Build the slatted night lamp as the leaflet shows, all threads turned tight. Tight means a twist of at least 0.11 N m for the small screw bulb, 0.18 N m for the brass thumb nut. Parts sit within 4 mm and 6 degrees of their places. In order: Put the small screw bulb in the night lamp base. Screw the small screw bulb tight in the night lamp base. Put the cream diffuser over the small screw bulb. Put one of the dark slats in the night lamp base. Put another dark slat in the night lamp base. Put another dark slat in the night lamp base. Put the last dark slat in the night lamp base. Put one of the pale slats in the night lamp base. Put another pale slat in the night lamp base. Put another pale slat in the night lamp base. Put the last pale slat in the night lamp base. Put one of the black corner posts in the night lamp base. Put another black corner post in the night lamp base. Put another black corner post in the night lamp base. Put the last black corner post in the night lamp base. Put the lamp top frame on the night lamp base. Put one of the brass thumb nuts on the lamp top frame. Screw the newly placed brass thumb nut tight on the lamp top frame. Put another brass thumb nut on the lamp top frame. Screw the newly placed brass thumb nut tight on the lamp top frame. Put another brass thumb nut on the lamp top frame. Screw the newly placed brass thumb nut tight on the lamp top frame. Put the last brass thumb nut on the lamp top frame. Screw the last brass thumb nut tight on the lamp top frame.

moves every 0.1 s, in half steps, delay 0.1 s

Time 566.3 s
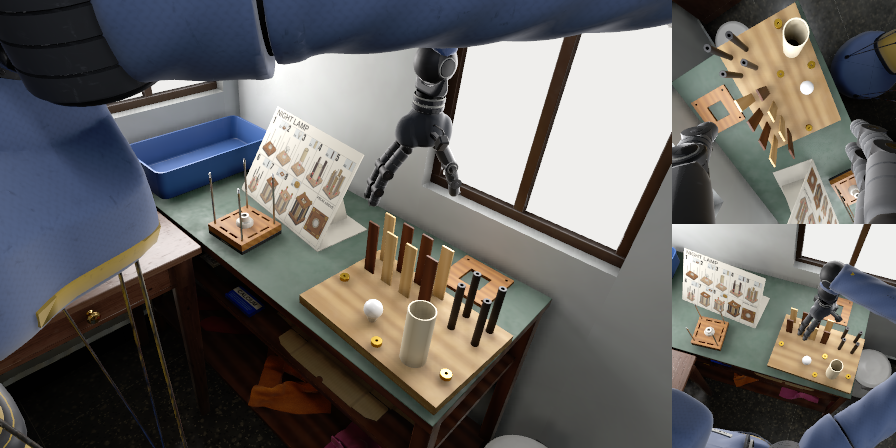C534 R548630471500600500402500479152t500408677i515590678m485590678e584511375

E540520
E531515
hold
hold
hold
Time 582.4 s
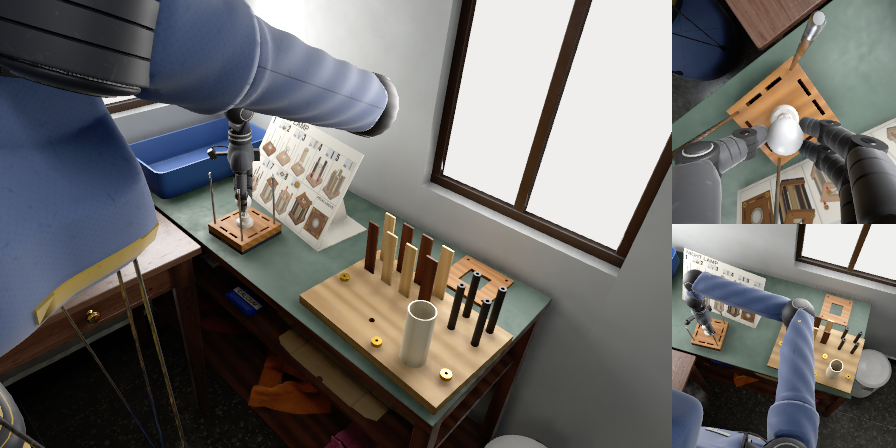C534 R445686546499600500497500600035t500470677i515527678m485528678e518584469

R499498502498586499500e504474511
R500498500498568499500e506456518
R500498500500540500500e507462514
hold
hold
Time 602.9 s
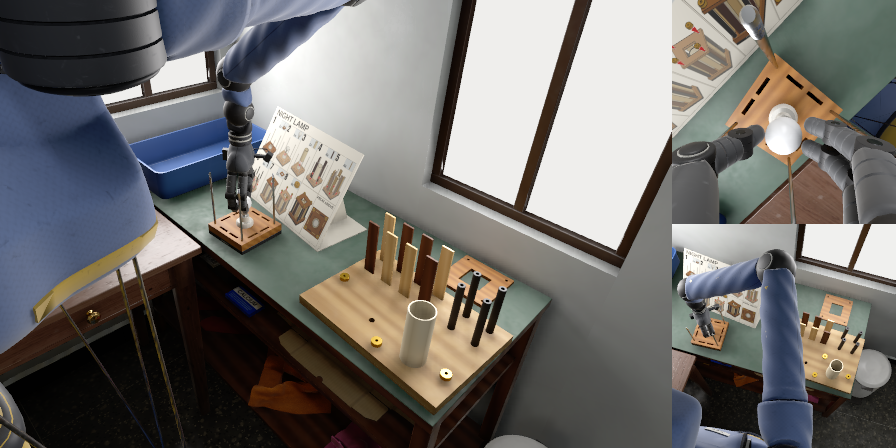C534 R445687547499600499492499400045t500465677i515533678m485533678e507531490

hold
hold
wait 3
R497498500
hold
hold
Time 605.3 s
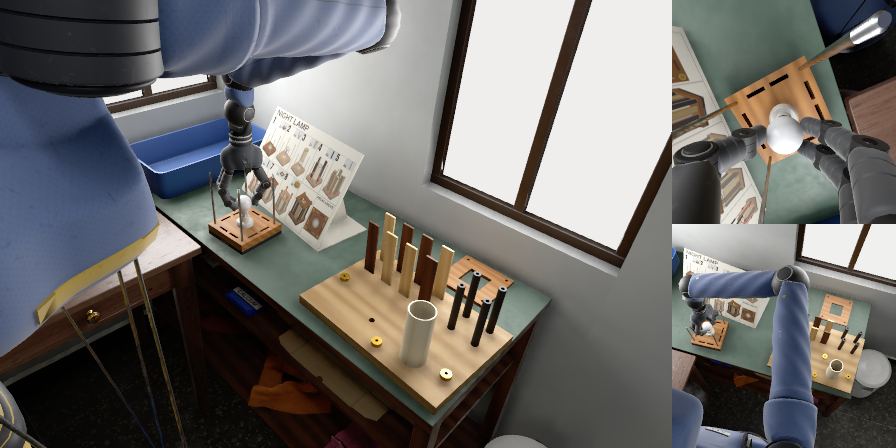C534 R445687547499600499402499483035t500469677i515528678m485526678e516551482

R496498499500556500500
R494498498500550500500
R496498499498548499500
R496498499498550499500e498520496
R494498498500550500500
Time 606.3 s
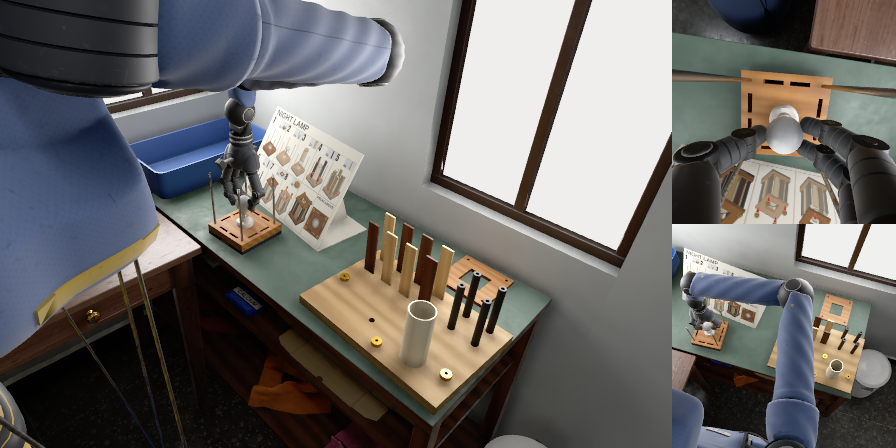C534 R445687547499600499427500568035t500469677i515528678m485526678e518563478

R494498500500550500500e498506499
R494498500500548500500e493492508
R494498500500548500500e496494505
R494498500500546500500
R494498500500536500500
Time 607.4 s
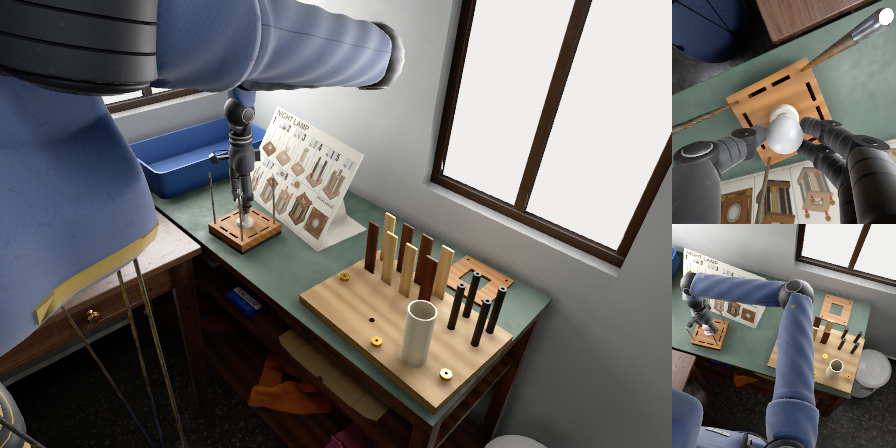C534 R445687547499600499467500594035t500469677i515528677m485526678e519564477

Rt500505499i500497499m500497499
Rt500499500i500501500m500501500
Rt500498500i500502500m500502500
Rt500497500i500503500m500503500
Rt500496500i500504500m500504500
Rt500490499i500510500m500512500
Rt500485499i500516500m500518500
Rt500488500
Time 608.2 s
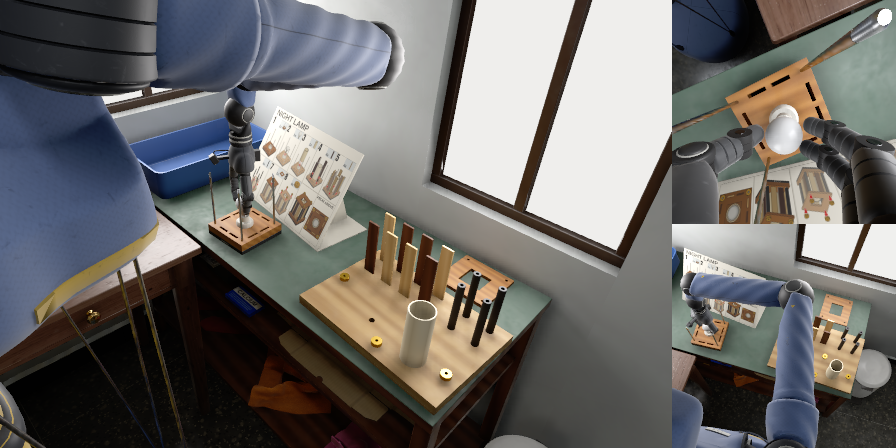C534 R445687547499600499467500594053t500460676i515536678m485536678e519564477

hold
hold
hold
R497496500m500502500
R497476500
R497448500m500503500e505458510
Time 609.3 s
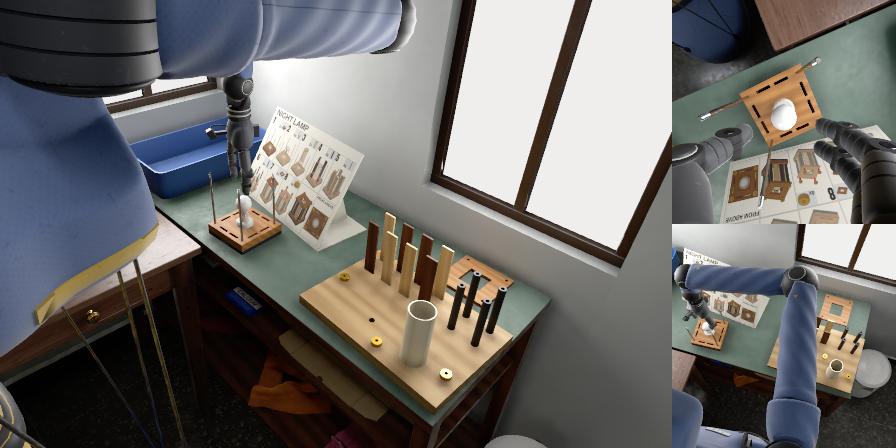C534 R446663546499600500467499594074t500451677i515547678m485549678e525543478

R554420441498496499500e559408461
R572454419498494499500e572424446
R582482407497494500500e577432434
R586500400497494500500e582460423
R589500402497494500500e587480411
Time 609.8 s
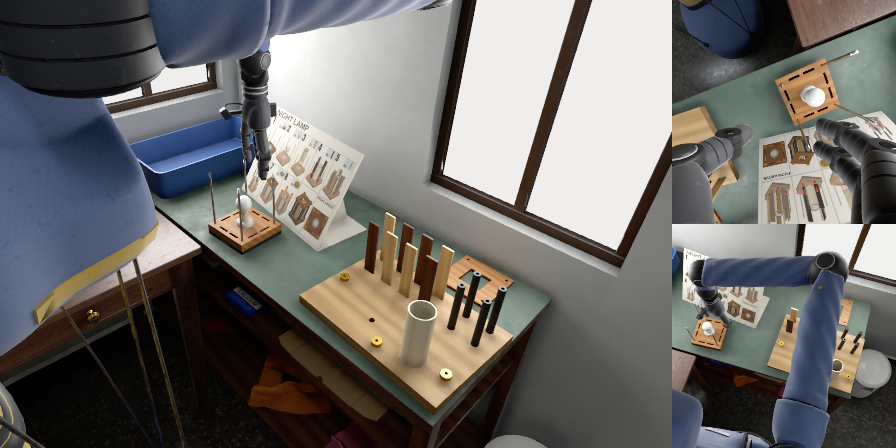C534 R461649530500600501464499593074t500451677i515547678m485548678e540525467

R589506400497494500500e585494404
R586506403497494500500e579494402
R587506401498494499500
R585506401498494499500
R582504407498494499500e564500389
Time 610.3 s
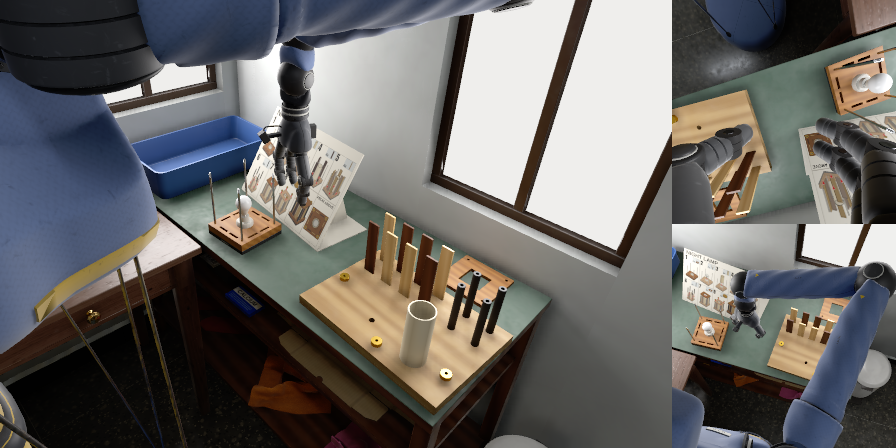C534 R488651500500600501458499591074t500451677i515547678m485548678e566522434

R578504412498494499500e555500389
R573504418498494499500e552514387
R577504416498494499500e546514382
R584504408498494499500e544504369
R583510403e537508361
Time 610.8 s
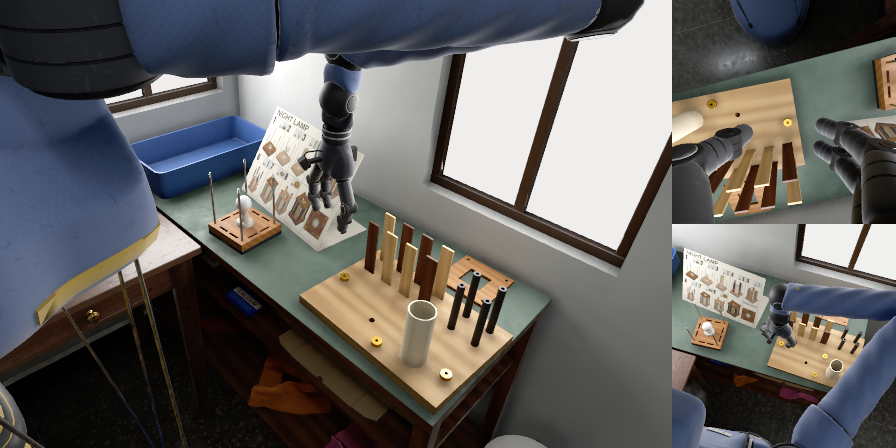C534 R511653476500600500452500588074t500451677i515547678m485548678e580523401

R586504403500496500500e530498354
R587506401498494499500
R586500405498494499500
R585506404498494499500
R585510404500494497500e497508356
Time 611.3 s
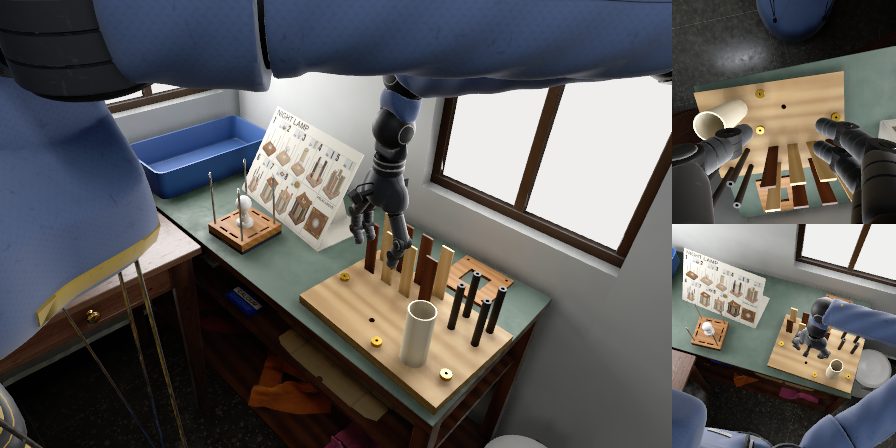C534 R535655449499600500448500585074t500451677i515547678m485548678e585524361

R581522409500494497500e490508370
R573534421500494500500e489514393
R550540445
R523536473500500497500
R505524491
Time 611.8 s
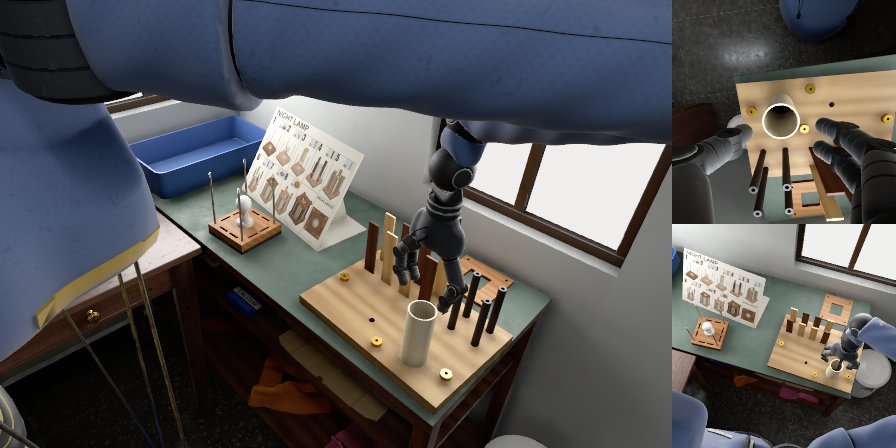C534 R554663429499600500444499583074t500451677i515547678m485548678e583527338

hold
hold
hold
R497498497
hold
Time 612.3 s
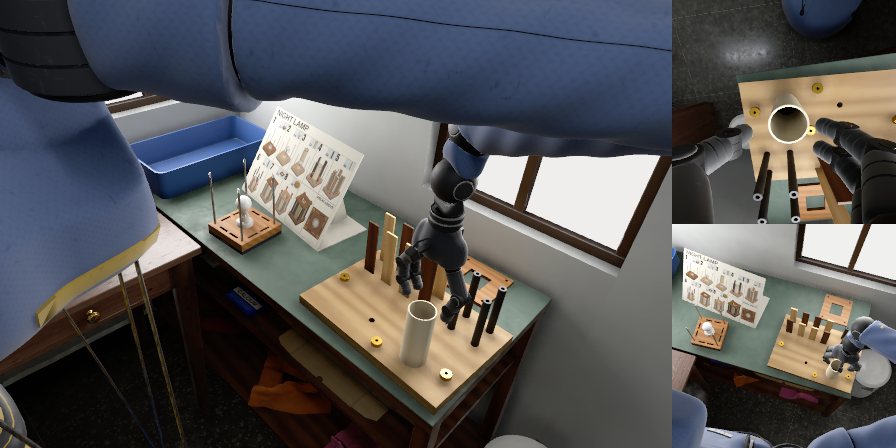C534 R554666428500600500444500583074t500451677i515547678m485548678e583528338

R496506502
R492522503
R489536504
R490540502
R494532500
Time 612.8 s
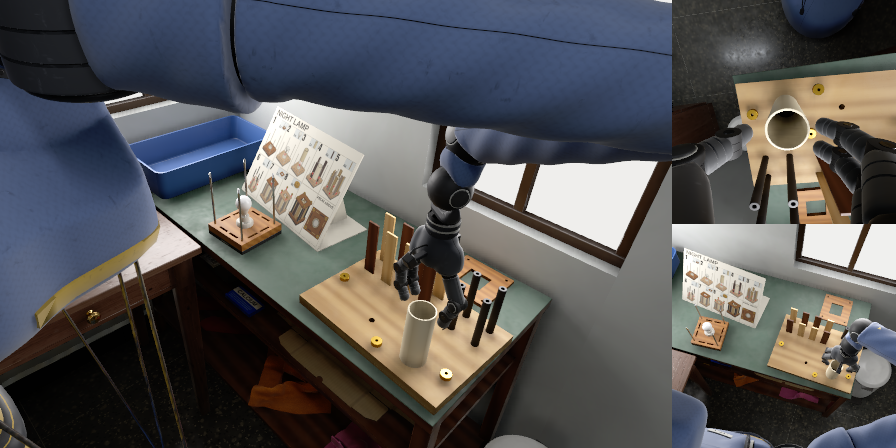C534 R553671429500600500444500583074t500451677i515547678m485548678e583530341

R498514499502500501500
R497500497
hold
hold
hold
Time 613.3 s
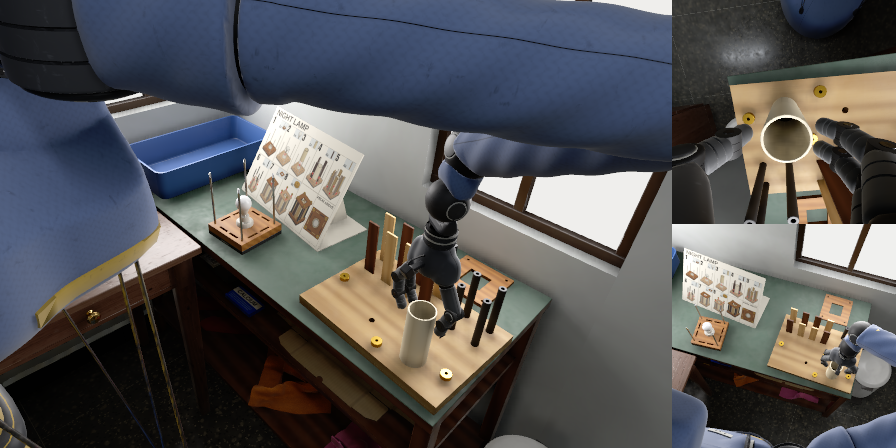C534 R553675429500600500444500583074t500451677i515547678m485548678e583532342

hold
hold
R497496500
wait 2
Rt500503500i500498500m500498500
Rt500505500i500495501m500495500
Rt500505500
Rt500505500i500495500m500495500
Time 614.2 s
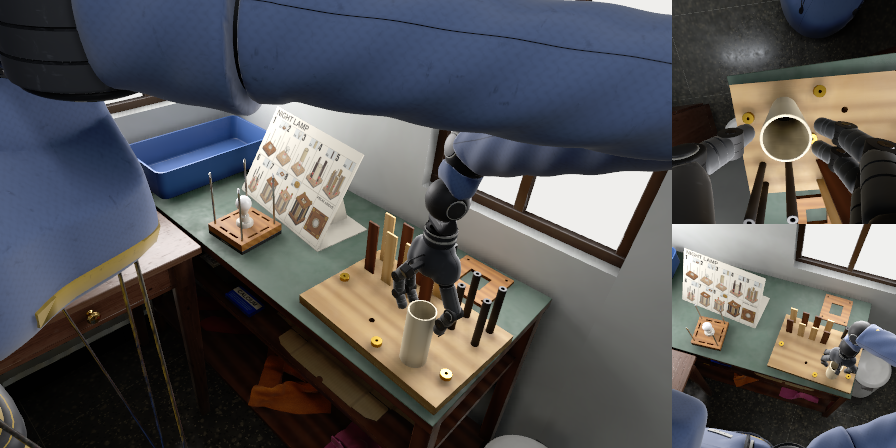C534 R553675429500600500444499583066t500455677i515543678m485544678e583532342

Rt500505500i500495500m500495500
Rt500505500i500495500m500495500
Rt500505500i500495500m500495500
Rt500505500i500495500m500495500
Rt500505500i500495500m500495500
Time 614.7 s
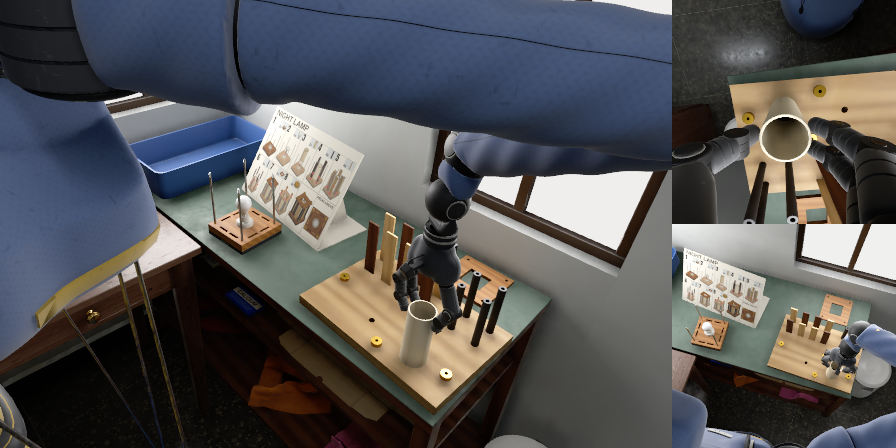C534 R553675429500600500444499583054t500461677i515537678m485538678e583532342

Rt500500499i500500499m500495500
Rt500503499i500498499m500499499
Rt500508498i500494499m500496499
Rt500513497i500491498m500494498
Rt500513497i500490498m500491498
hold
R497486500i500490498e500488500
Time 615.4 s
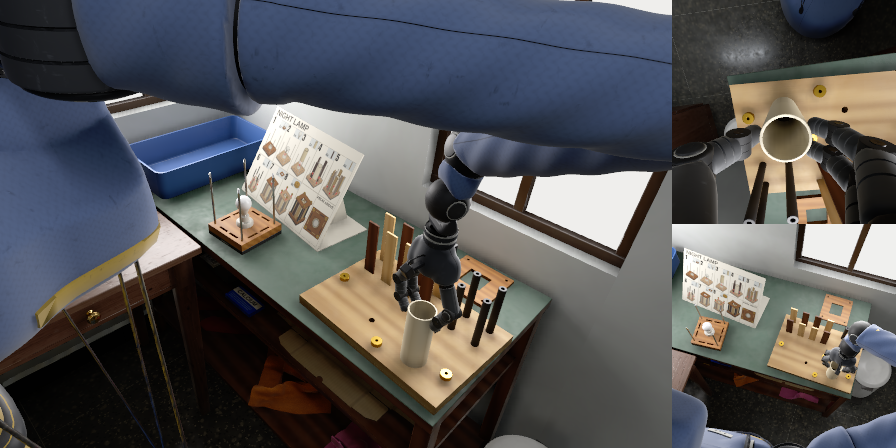C534 R553675429500600500444499583050t500463676i515537678m485535678e583532342

R497472497498500499500e501484493
R496466499
R497470497
R497480500
R497490500
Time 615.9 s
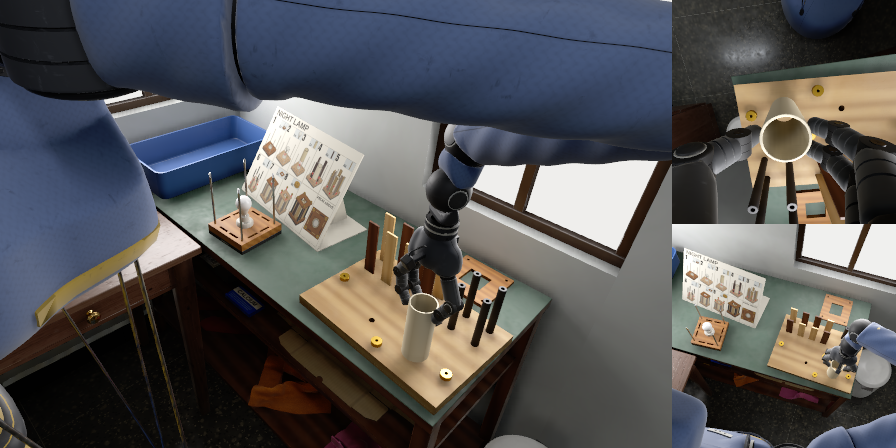C534 R553670429500600500444500583050t500464676i515537678m485535678e583529341

hold
hold
R479492519500498500500
R458486540
R438480563500496500500e509494582
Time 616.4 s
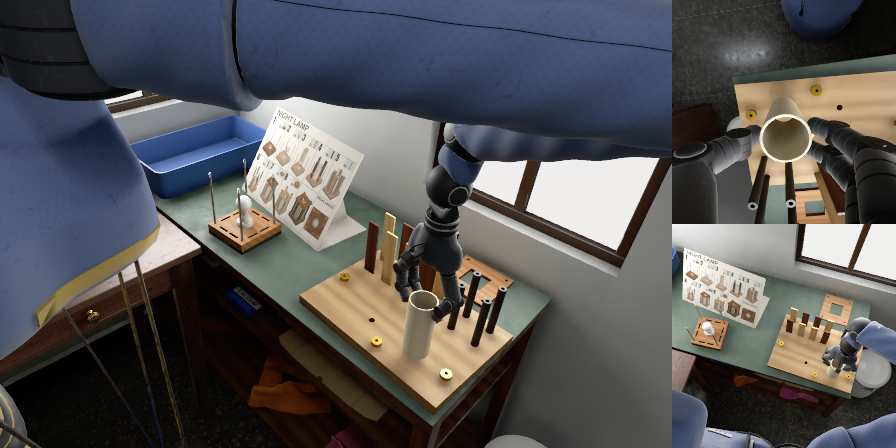C534 R552669430500600500444500583050t500464676i515536678m485535678e583529343

R423476581500494500500e510492606
R415472590500494500500e506492619
R412472590500494500500e501494622
R411472592500494500500e493494628
R411472592502494501500e486492627
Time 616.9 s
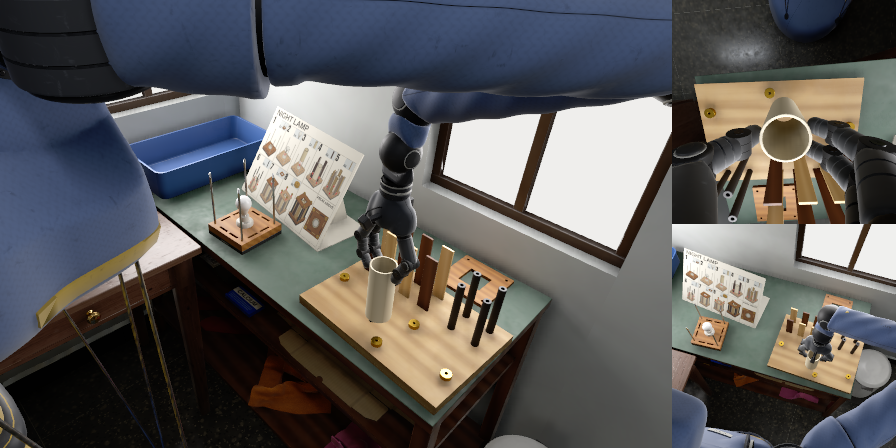C534 R532663452500600500440500580050t500464676i515536678m485535678e585527373

R414472592502494501500
R414472592502494501500
R411472592500494503500e464494622
R412472591500494500500e460490618
R412472591500494500500e455494614
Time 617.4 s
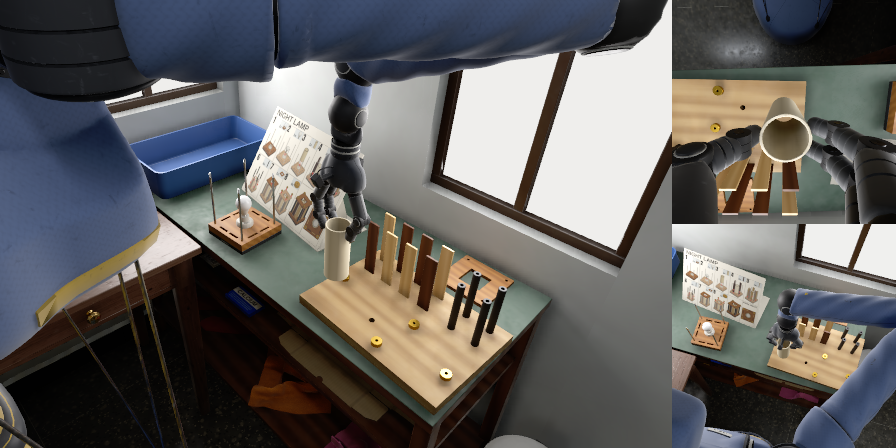C534 R508656478499600500436499577050t500464676i515536678m485535678e578524409

R412474591502494501500e449494606
R413472592502494501500e443492604
R413474589502494501500e440496598
R413468592e439490593
R411472592502496501500
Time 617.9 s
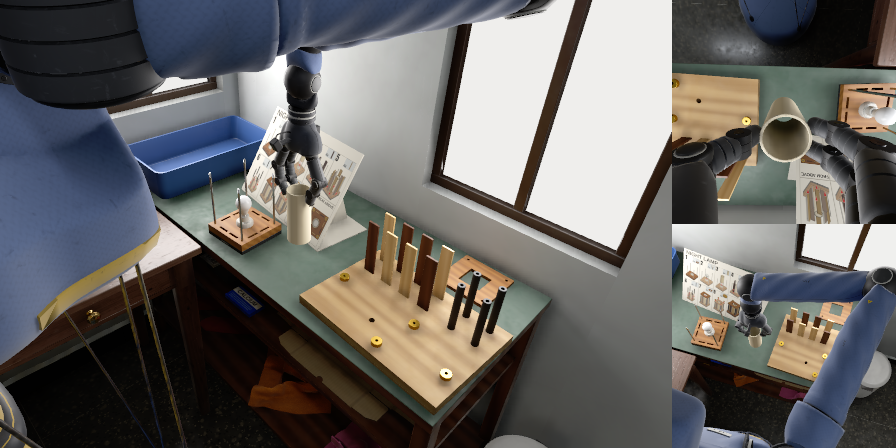C534 R483648506499600500431499573050t500464676i515536678m485535678e558521446

R412476590503494500500
R412474591503494500500e422494586
R411472592502494501500e420488581
R411476592502494501500e414488579
R417488587503494500500e405468577
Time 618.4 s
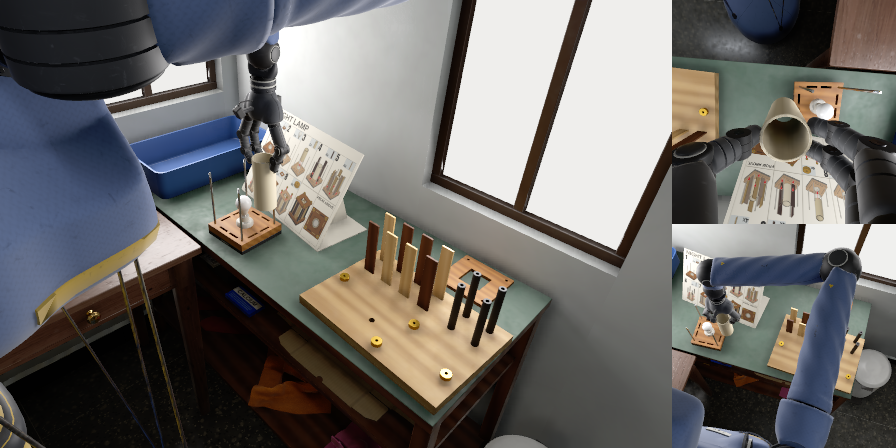C534 R461643529499600500428499569050t500464676i515536678m485535678e541519466

R426506577503494500500e412476566
R447518552e442508543
R475528523e476526519
R495520506e492518506
Re499510502
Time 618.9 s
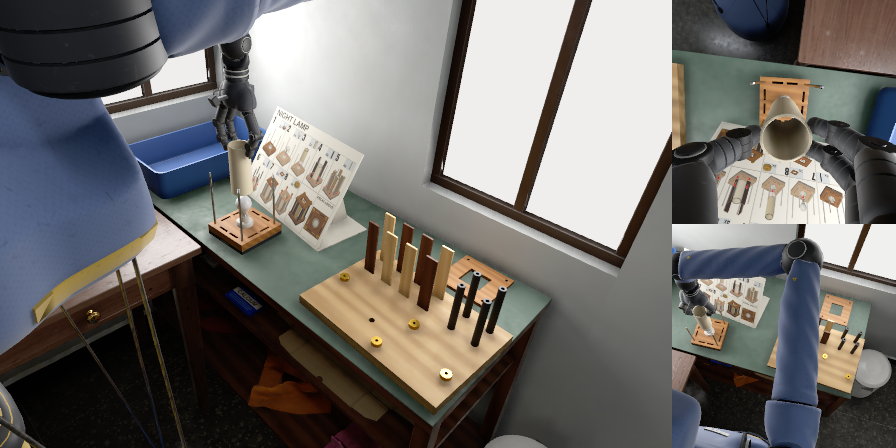C534 R445645546499600501426499567050t500464676i515536678m485535678e522517480

hold
hold
hold
hold
R496498499
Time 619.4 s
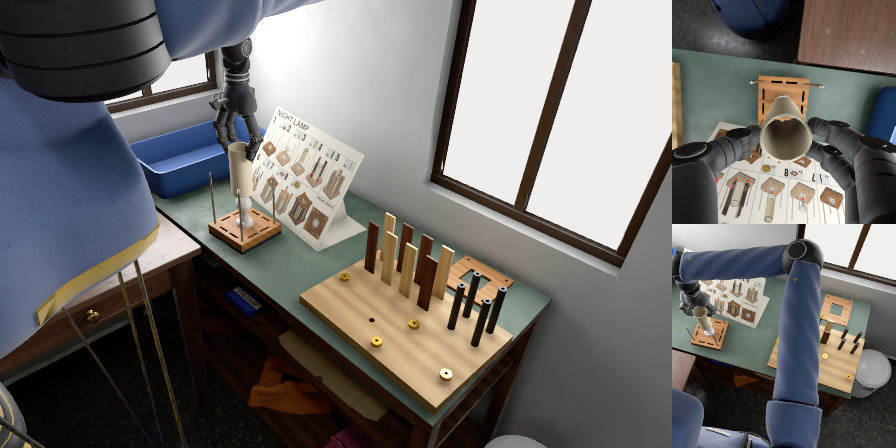C534 R445646546498600501425498567050t500464676i515536678m485535678e522517481

R497500497
hold
hold
hold
R499510502498500499500
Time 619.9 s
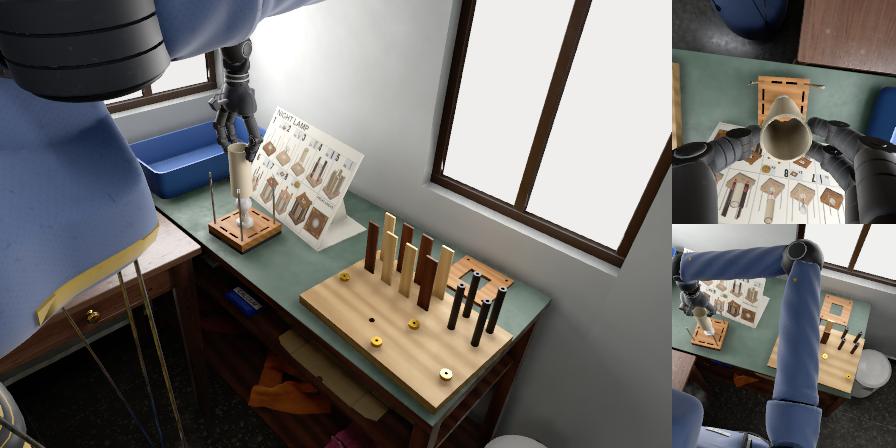C534 R445647546498600502426498567050t500464676i515536678m485535678e522517480

R500528503
R499546502
R499556502500500500500
R498562499
R498560499
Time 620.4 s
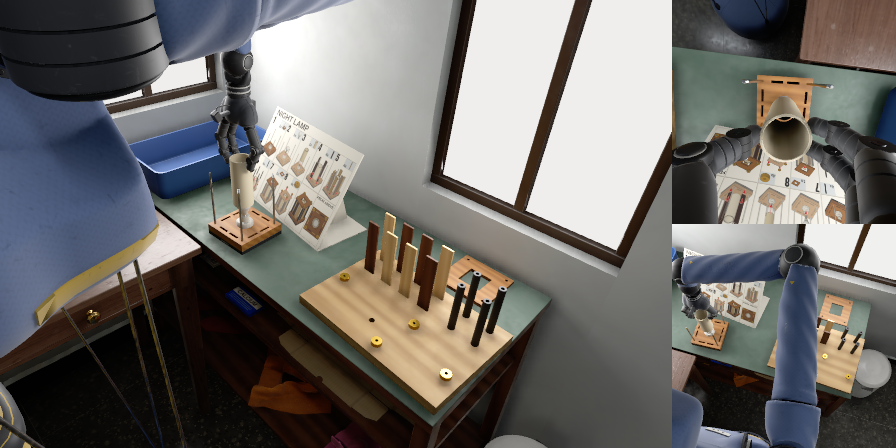C534 R446658547498600500425499567050t500464676i515536678m485535678e520527482

R497550497e490532505
R496532499e489518507
R496514499e495512503
Re499510502
hold
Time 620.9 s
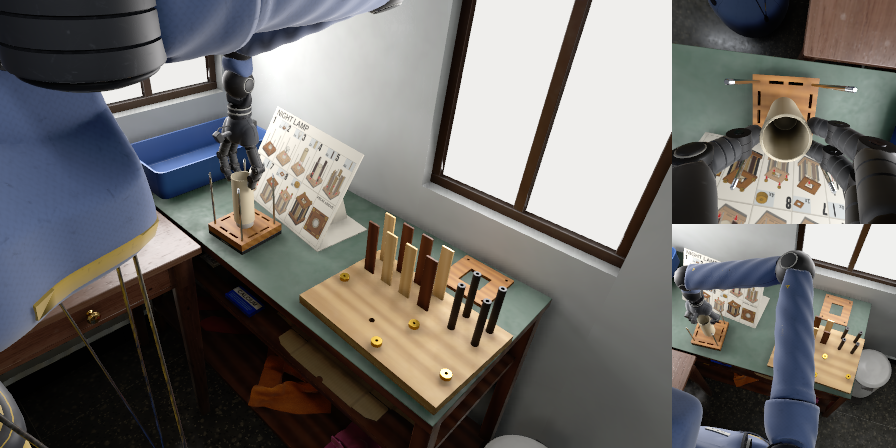C534 R446668546499600500425499567050t500464676i515536678m485535678e519532483

hold
hold
R497498500
R497500500
R497504500
R496508499
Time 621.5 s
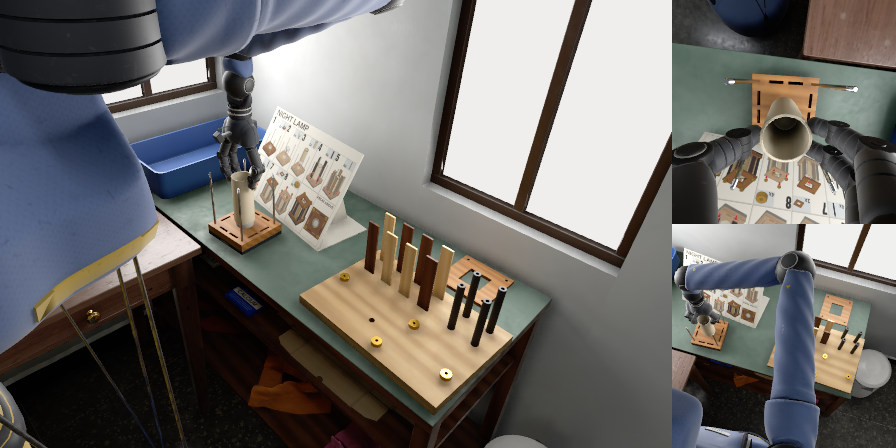C534 R446668546499600501425499567050t500464676i515536678m485535678e519532483

R497508497
R498508499
R497508500
R497508500
R498508499
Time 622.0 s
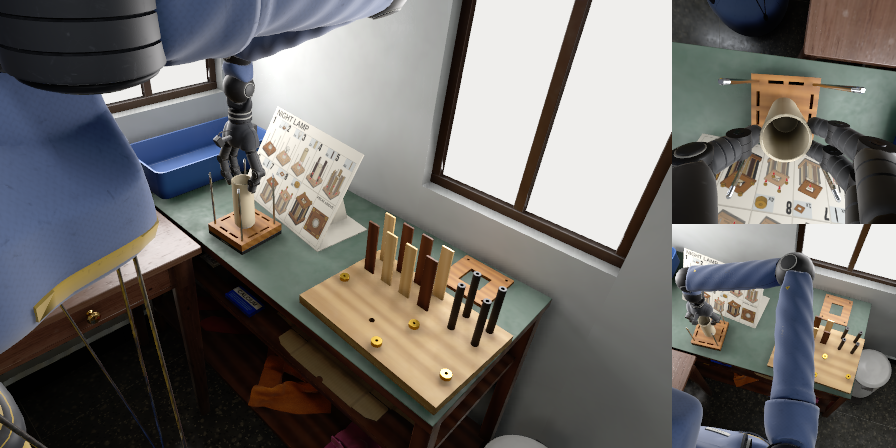C534 R446672546499600501425499567050t500464676i515536678m485535678e519534483

R498508499
R497508500
R498498499
R497496497
hold
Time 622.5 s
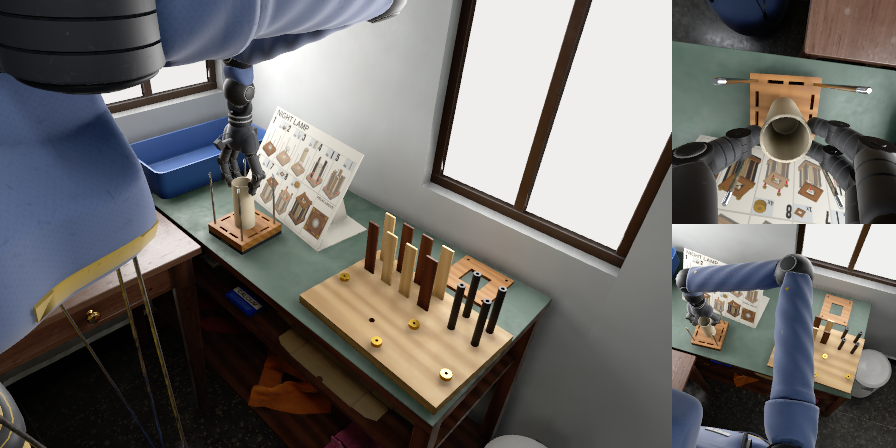C534 R446673546499600501425499567050t500464676i515536678m485535677e519535483

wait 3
Rt500510498m500492499
Rt500505499i500496499m500497499
Rt500499500i500501500m500501500
Rt500498500i500502500m500502500
Rt500497500i500503500m500503500
Rt500497500i500504500m500504500
Rt500491500i500509500m500509500
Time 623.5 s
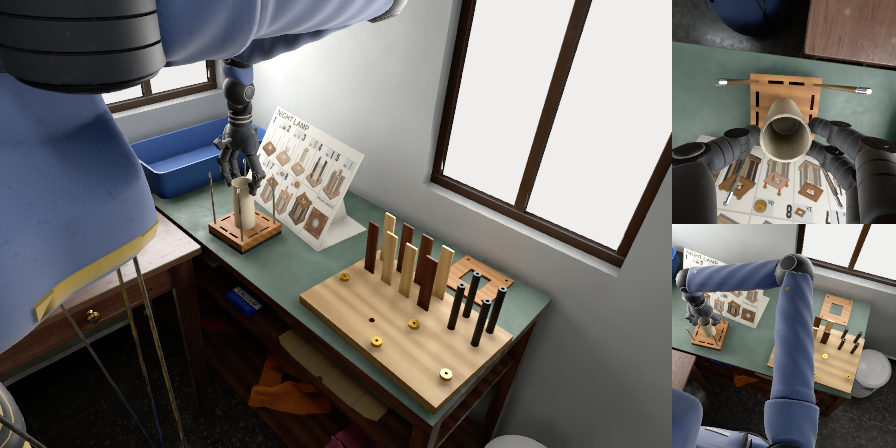C534 R446673546499600501425499567054t500461676i515539678m485537678e519535483

Rt500491500m500509500
hold
hold
hold
R497488500
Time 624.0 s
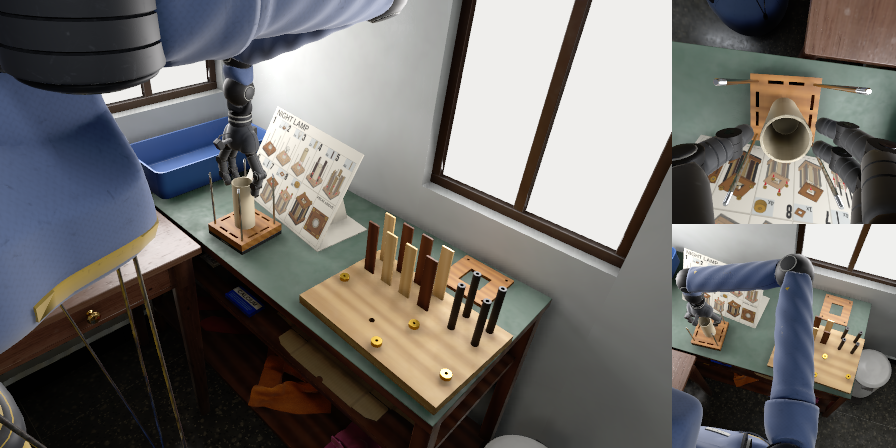C534 R446673546499600501425499567073t500452676i515547678m485547678e519535483

R497472500
R498464499
R497468497
R496480499
R497492500
